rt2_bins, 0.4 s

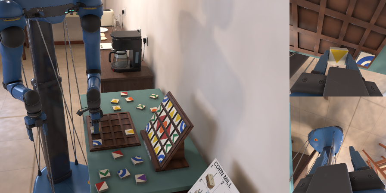R 220 -222 132, 0 0 -100, 0 -100 0, 66. L 261 96 56, -1 0 -100, 93 -38 -1, 51. Base. Camera 1469 -650 1059, -64 60 -49, 67 74 4

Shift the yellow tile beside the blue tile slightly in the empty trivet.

0 128 128 128 128 128 128 76 104 141 126 127 128 108 145 128 128 128
